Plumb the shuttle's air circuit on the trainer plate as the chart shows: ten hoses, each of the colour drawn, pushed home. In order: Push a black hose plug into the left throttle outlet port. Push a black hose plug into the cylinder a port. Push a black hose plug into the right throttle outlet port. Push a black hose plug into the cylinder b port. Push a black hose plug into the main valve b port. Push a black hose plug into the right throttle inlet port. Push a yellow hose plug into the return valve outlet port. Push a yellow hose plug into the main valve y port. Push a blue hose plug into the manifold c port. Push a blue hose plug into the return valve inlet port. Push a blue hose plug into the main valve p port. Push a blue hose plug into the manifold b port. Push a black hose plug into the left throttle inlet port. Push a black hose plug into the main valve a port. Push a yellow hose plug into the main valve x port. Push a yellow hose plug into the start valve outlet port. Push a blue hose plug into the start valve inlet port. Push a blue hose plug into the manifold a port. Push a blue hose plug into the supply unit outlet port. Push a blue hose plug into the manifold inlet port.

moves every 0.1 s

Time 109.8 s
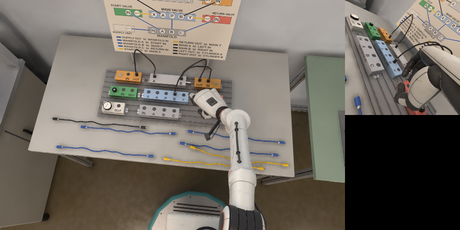C571 R532782353486597520446476581007t524546654i525588657m509562605r486557594l470555585e540674231

B499437499
B500442500
B500447500
B499456500
R499499499 B499466500
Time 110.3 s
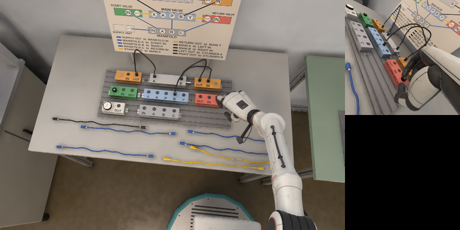C571 R561782349486597520446476581007t524546654i525588657m509562605r486557594l470555585e571674227

B500477500
B500489500
hold
hold
R491502496498504502500 B500500500
